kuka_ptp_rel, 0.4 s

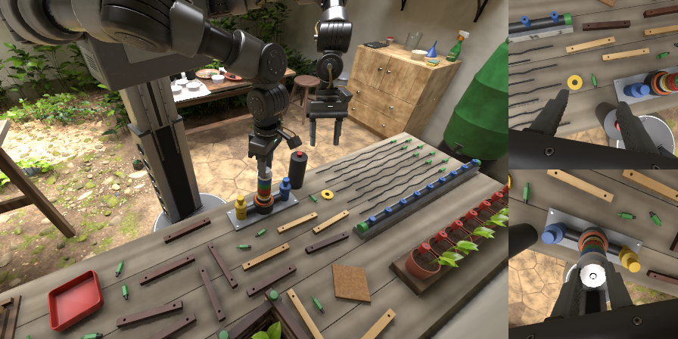R joints 99 -12 -123 74 -58 17 -19, 530 36 181, 0 0 -100, 29 -96 0, 29. L joints 101 39 -123 102 -39 -5 -70, 594 234 211, 32 -28 -91, -66 -75 0, 62. Torso joints 866. Camera 864 -336 627, -53 52 -67, 70 71 0

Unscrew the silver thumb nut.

R: PTP_REL {A1 0.87, A2 -0.18, A3 -0.82, A4 0.51, A5 0.97, A6 0.78, A7 -50.04}
R: GRIP(0.4)
L: PTP_REL {A1 0.36, A2 0.05, A3 0.08, A4 0.15, A5 -0.28, A6 0.21, A7 0.18}
SET_torso({t1 -3.1})
